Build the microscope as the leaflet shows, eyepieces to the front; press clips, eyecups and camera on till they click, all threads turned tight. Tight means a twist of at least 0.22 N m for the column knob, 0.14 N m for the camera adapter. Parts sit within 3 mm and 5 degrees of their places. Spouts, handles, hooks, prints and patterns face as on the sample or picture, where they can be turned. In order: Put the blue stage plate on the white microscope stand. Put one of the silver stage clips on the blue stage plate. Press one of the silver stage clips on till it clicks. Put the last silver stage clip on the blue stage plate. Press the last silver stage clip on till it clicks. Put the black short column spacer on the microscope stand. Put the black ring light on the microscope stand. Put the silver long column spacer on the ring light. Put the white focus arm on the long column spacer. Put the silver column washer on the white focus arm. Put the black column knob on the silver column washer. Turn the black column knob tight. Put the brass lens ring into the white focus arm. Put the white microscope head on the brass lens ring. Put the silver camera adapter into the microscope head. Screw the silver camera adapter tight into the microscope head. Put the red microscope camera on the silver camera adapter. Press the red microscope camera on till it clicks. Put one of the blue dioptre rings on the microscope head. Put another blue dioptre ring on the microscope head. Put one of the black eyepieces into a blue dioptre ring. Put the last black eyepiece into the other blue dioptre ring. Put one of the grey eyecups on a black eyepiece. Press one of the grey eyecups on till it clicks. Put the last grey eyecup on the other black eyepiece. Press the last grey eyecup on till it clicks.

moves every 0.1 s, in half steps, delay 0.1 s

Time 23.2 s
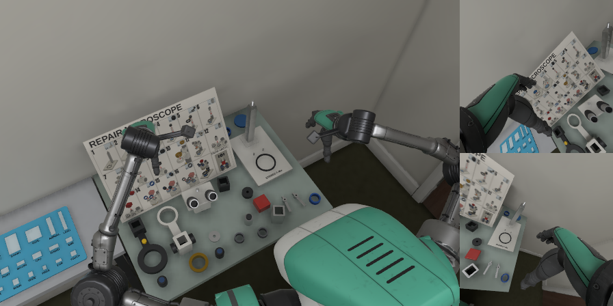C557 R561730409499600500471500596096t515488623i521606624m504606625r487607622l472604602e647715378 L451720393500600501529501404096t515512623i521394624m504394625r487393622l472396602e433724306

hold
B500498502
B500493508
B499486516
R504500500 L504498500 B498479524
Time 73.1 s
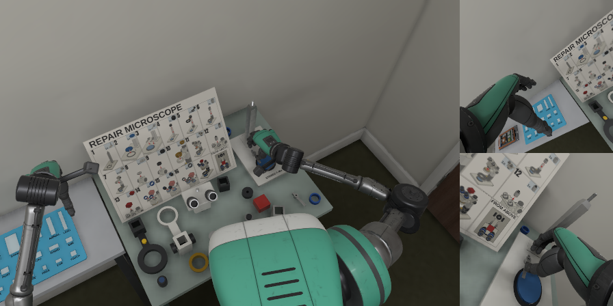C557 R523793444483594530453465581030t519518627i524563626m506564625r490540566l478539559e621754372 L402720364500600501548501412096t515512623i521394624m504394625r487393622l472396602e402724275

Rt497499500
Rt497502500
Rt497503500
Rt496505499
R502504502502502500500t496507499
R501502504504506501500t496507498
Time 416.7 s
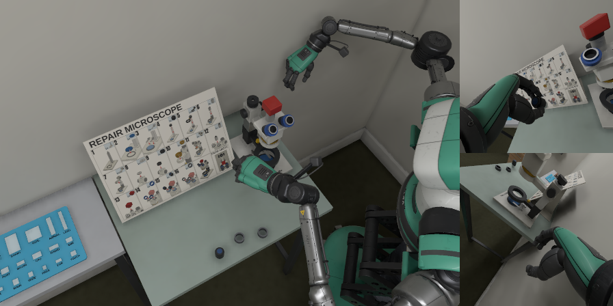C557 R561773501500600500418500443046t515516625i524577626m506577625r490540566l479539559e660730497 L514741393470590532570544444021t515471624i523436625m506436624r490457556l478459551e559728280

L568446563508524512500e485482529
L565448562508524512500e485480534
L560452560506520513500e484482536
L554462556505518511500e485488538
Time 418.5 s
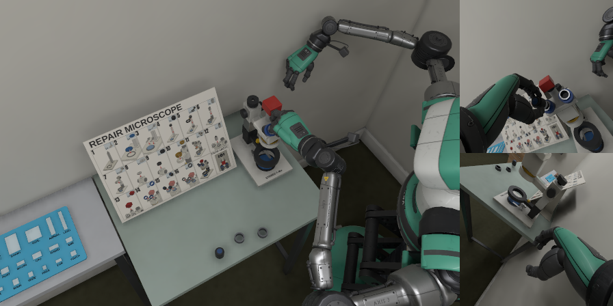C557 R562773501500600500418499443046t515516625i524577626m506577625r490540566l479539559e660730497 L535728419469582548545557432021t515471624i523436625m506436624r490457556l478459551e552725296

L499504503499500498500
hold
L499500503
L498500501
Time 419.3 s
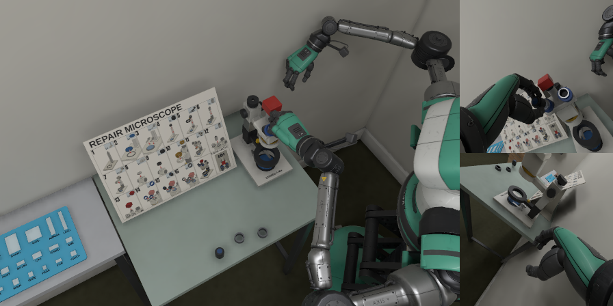C557 R561773501500600500418499443046t515516625i524577626m506577625r490540566l479539559e660730497 L535729419470582548546557431021t515471624i523436625m507435625r490457556l478459551e552726296

L503500501
L504500503
L502500504
L499500503
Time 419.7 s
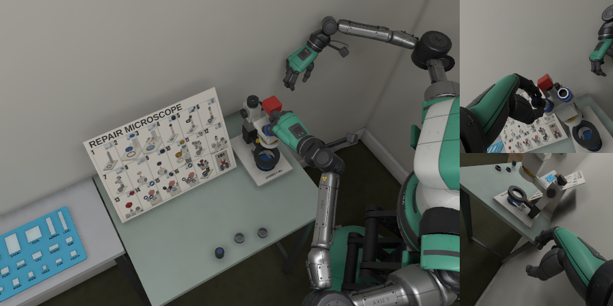C557 R561773501500600500418499443046t515516625i524577626m506577625r490540566l479539559e660730497 L535729419470582548546557431021t514471624i523436625m507435625r490457556l478459551e552726296

L496502502
hold
hold
Lt503482494m499509496
hold
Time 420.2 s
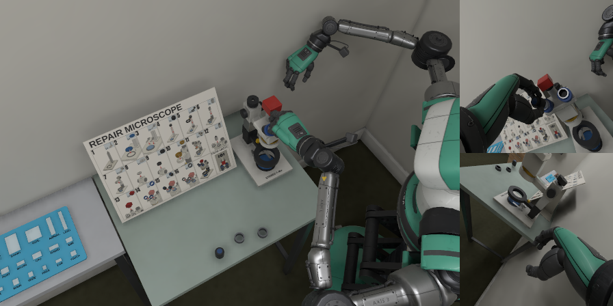C557 R562773501500600500418499443046t515516625i524577626m506577625r490540566l479539559e660730497 L535729419470582548545557431021t514471624i523436625m507435625r490457556l478459551e552726297

hold
L503496496501500502500
L505490493500498504500
L505490496
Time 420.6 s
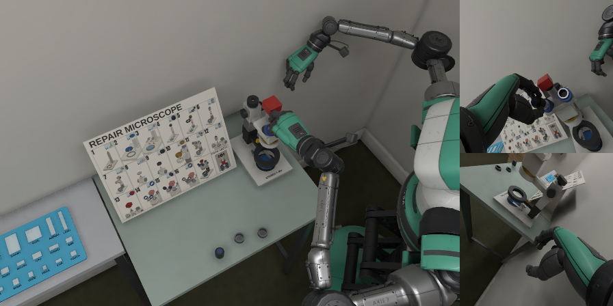C557 R562773501500600500418499443046t515516625i524577626m506577625r490540566l479539559e660730497 L535729419469582548545557431020t515471624i523436625m506436625r490457556l478459551e552726296

L504494498
hold
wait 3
L498500501
L498502501503500501500
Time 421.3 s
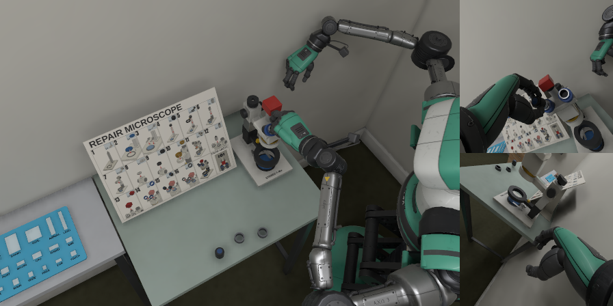C557 R561773501500600500418499443046t515516625i524577626m506577625r490540566l479539559e660730497 L535728418468582548545557432020t515471624i523436625m506436625r490457556l478459551e552725296

L499504503
L499502503500500500500
L499500503
L498500501
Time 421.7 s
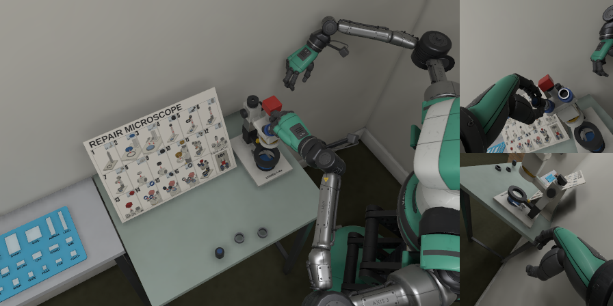C557 R561773501500600500418499443046t515516625i524577626m506577625r490540566l479539559e660730497 L535729419467581548545558432020t515471624i523436625m506436625r490457556l478459551e552726296

L499500498
L501502497
hold
L504500498
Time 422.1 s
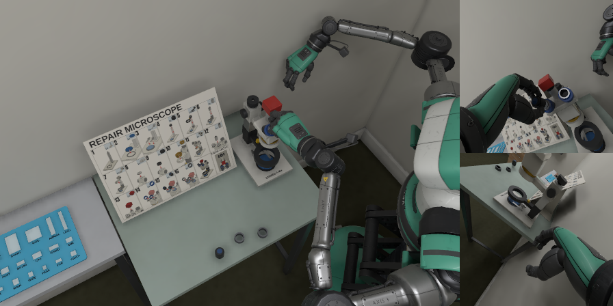C557 R561773501500600500418499443046t515516625i524577626m506577625r490540566l479539559e660730497 L535729419467581548545558432020t515471624i523436625m506436625r490457556l478459551e552726296

L503500501
L502498504
hold
L498498501
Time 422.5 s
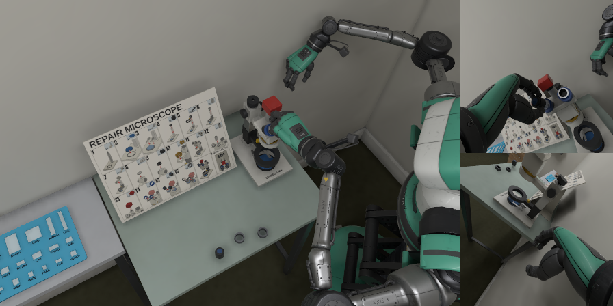C557 R561773501500600500418499443046t515516625i524577626m506577625r490540566l479539559e660730497 L535729419467581548545558432020t515471624i523436625m506436625r490457556l478459551e552726296

hold
L499498498
L499500498
L501500497t501482495
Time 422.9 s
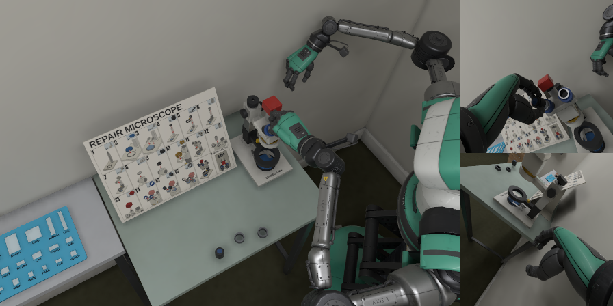C557 R561773501500600500418499443046t515516625i524577626m506577625r490540566l479539559e660730497 L535729419467581548545558432020t515471624i523436625m506436625r490457556l478459551e552726297

L501502497
L502500499
L503500501
L501500502
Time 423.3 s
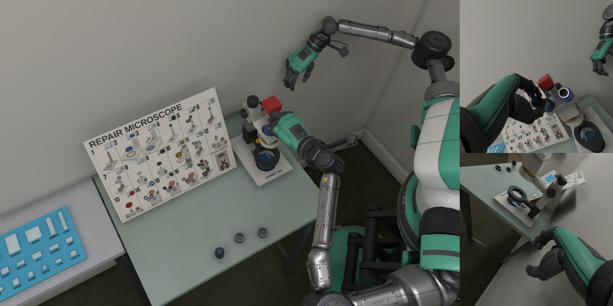C557 R561773501500600500418499443046t515516625i524577626m506577625r490540566l479539559e660730497 L535730419467581548545558432020t515471624i523436625m506436625r490457556l478459551e552726296

L499502503
hold
hold
hold
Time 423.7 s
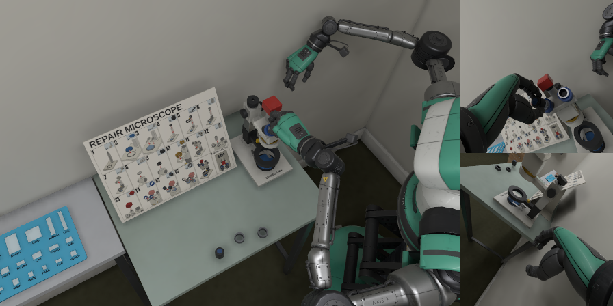C557 R561773501500600500418499443046t515516625i524577626m506577625r490540566l479539559e660730497 L535730419467581548545558432020t515471624i523436625m506436625r490457556l478459551e552727297

L500502500
L499504503
L496510506
L496512506501498502500
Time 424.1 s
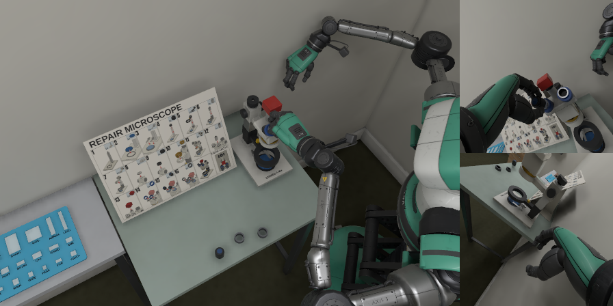C557 R561773501500600500418499443046t515516625i524577626m506577625r490540566l479539559e660730497 L534731420467581548545558432020t515471624i523436625m506436625r490457556l478459551e552727297

L496510506
L497506504
hold
hold
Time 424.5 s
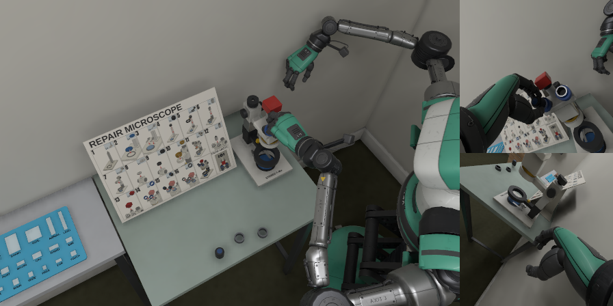C557 R561773501500600500418499443046t515516625i524577626m506577625r490540566l479539559e660730497 L534733421466581548545559433020t515471624i523436625m506436625r490457556l478459551e551728298

hold
Lt500491498i499504499m500504499
Lt500501500i500501500m500501500
Li500499500m500499500
Lt500501500i500498500m500498500
Lt500501500i500497500m500497500
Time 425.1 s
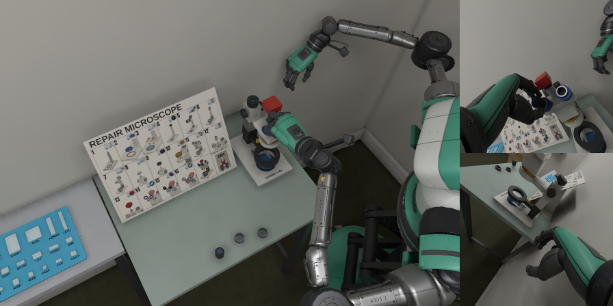C557 R561773501500600500418499443046t515516625i524577626m506577625r490540566l479539559e660730497 L534733421466581548545559433023t515473624i524435625m506435625r490457556l478459551e551728298

Lt500502500i500497500m500497500
Lt500505500i500495500m500495500r500501504l500500502
Ll500501503
Li500497500m500497500r500502507l501502506
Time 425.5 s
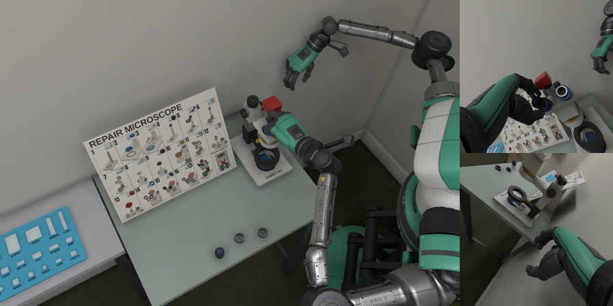C557 R561773501500600500418499443046t515516625i524577626m506577625r490540566l479539559e660730497 L534733421466581548545559433029t515475624i523431625m506431625r490457557l478459551e551728298

Lr500500504
Li500499500r500499503l500500503
Lr500500502l500500502
Ll500500502
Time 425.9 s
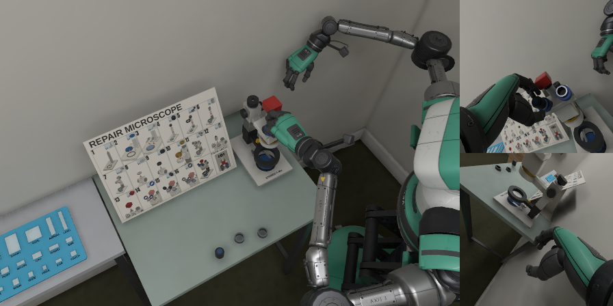C557 R561773501500600500418499443046t515516625i524577626m506577625r490540566l479539559e660730497 L534733421466581548545559433036t515479624i524428625m506428625r490458563l478460557e551728298

hold
Lr500501501
L502498499r500501501
L503494496
L505486491r500500501
L508476485r500500501e505480487
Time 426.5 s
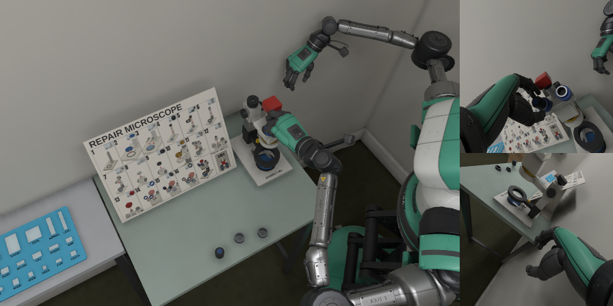C557 R561773501500600500418499443046t515516625i524577626m506577625r490540566l479539559e660730497 L534732421466581548545559433036t515479624i524428625m506428625r490460565l478460559e551728298

L514464482
L516454482
L511450486
L505454491
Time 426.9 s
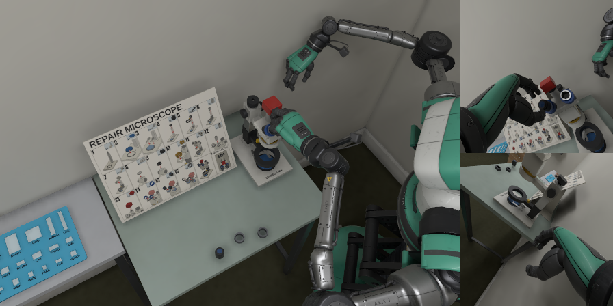C557 R562773501500600500418499443046t515516625i524577626m506577625r490540566l479539559e660730497 L536725417466581548545559433036t515479624i524428625m506428625r490460566l478460559e552724295

L501464497
L500478500
L500488500
hold
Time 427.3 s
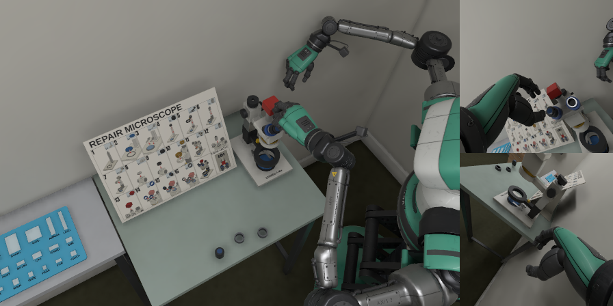C557 R561773501500600500418499443046t515516625i524577626m506577625r490540566l479539559e660730497 L537718416466581548545559433036t515479624i524428625m506428625r490460566l478460559e553720295

hold
hold
R500494500 L502494499
R500480500e502488499 L504480500e498510510
R502462499501500502500e501474497 L506464499e501514520
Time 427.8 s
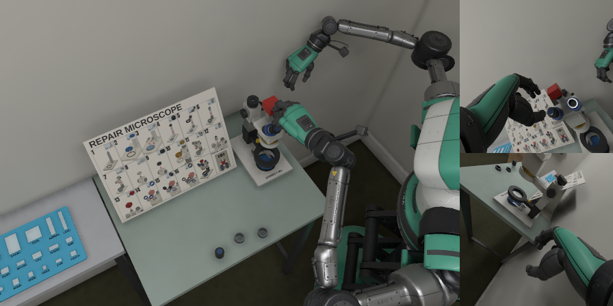C557 R561773501500600500418500443046t515516625i524577626m506577625r490540566l479539559e660730497 L537717416466581548545559433036t515479624i524428625m506428625r490460566l478460559e553720296

R502448499e503466496 L504450498501500502500e506506522
R504446498e498462496 L503446496e509494520
R502452499e498464496 L502452499e510486515
R499458498e496468497 L498460501e511484513
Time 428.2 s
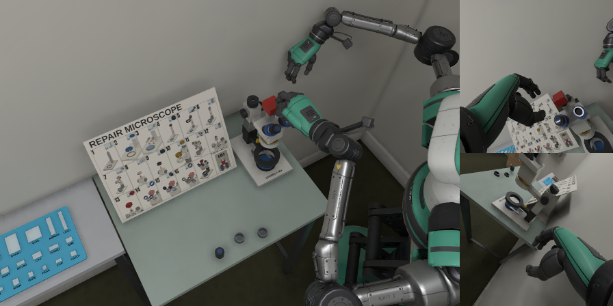C557 R562763501499600500418499443046t515516625i524577626m506577625r490540566l479539559e660723496 L538707416466581548544559433036t515479624i524428625m506428625r490460566l478460559e553721300

R498464501e498470496 L496464500e511482510
R498464501e496470497 L498464501e511482510
R500464500e496472495 L500464500e511484513
R501464497e496476495 L500466500e511486513
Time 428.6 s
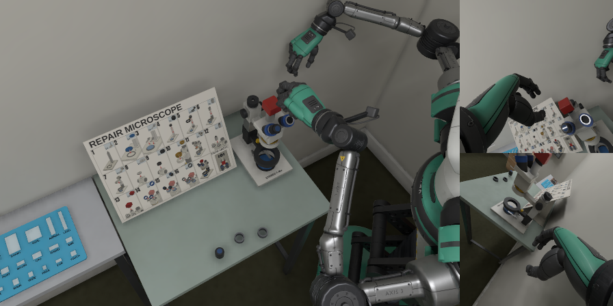C557 R562754501499600500417499444046t515516625i524577626m506577625r490540566l479539559e660716495 L537698416466581548544559433036t515479624i524428625m506428625r490460566l478460559e556717302

R500468500e496480495 L498468501e511490514
R498478501499500498500e493484495 L496480500499500498500e513498514
R498492501e493496495 Le511508514
Re496504497
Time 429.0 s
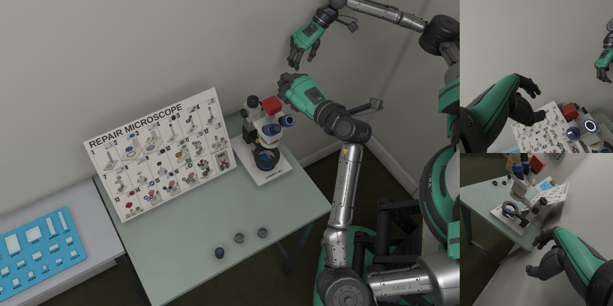C557 R562748501499600500417499444046t515516625i524577626m506577625r490540566l479539559e659712494 L537692416466581548544559433036t515479624i524428625m506428625r490460566l478460559e558715305

hold
hold
hold
L499500498
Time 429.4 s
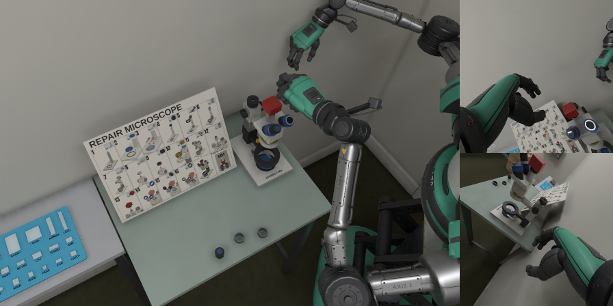C557 R561748501500600499417499444046t515516625i524577626m506577625r490540566l479539559e658712494 L537692416467581548545559432036t515479624i524428625m506428625r490460566l478460559e559716306

L497506493499500498500
L490518485496500497500
L485530478494500496500
L477546467491500495500
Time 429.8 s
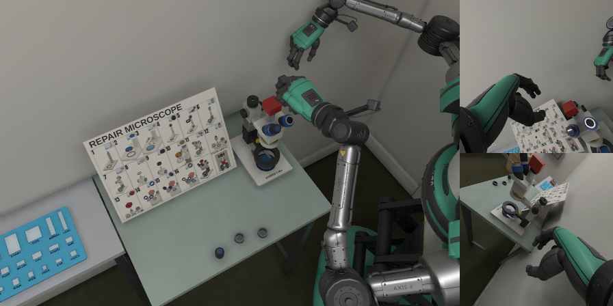C557 R561748501500600499417499444046t515516625i524577626m506577625r490540566l479539559e658712494 L536694415467582547545557432036t515479624i524428625m506428625r490460566l478460559e559717304

L470558457490500494500
L465568450489500492500
L463574447487502491500
L462578445485502492500
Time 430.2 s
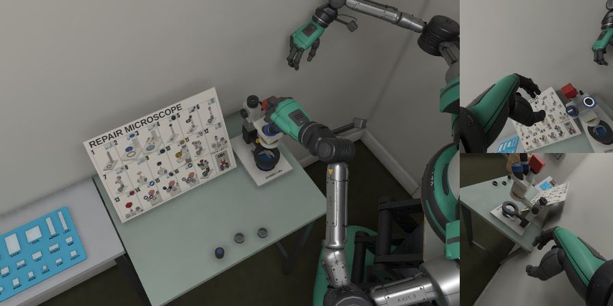C557 R561748501500600499417499444046t515516625i524577626m506577625r490540566l479539559e658712494 L530706406471586541548551428036t515479624i524428625m506428625r490460566l478460559e562722296

L462578445487500491500
L462580443487500491500
L462578443487500491500
L462578445487502491500
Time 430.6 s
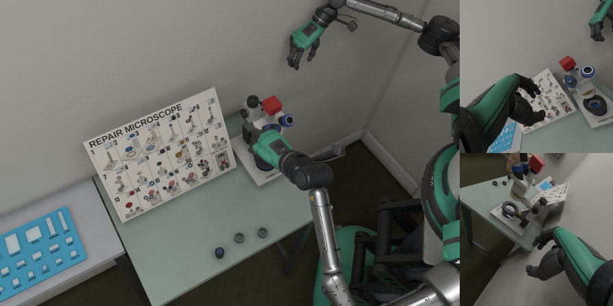C557 R561748501500600499417499444046t515516625i524577626m506577625r490540566l479539559e658712494 L522723394477592533550540423036t515479624i524428625m506428625r490460566l478460559e567725286

L461578446485502492500
L460578444485500492500
L460578444487500491500
L462578445487500491500e511500486
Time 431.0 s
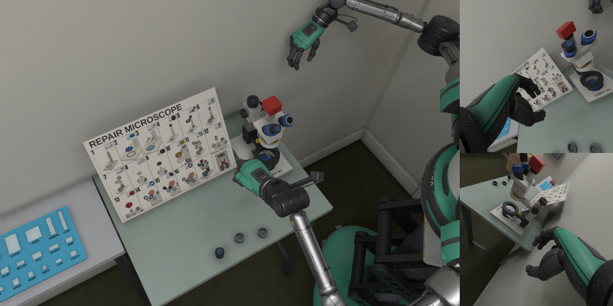C557 R561748501500600499417499444046t515516625i524577626m506577625r490540566l479539559e658712494 L513741382484596523552528419036t515479624i524428625m506428625r490460566l478460559e571727280

L462578445487500491500
L461578446487500491500
L460582444485502492500
R500500500 L461578446485502492500
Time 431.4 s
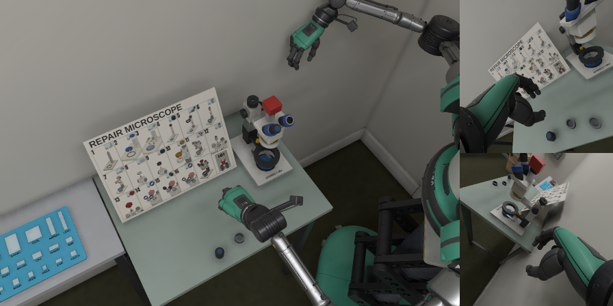C557 R561748501500600499417499444046t515516625i524577626m506577625r490540566l479539559e658712494 L505758370491599514553517417036t515479624i524428625m506428625r490460566l478460559e573728277

L463576447487500491500
L468572451488500493500
L470566457488500494500
L480556472494500496500
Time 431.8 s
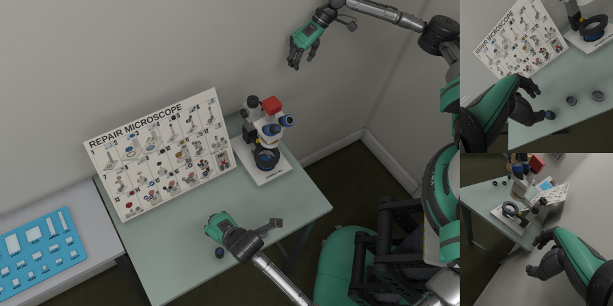C557 R561748501500600499417499444046t515516625i524577626m506577625r490540566l479539559e658712494 L497774358497600504553505416036t515479624i524428625m506428625r490460566l478460559e573731280

L491544486496500497500
L497528495
L499514498
hold
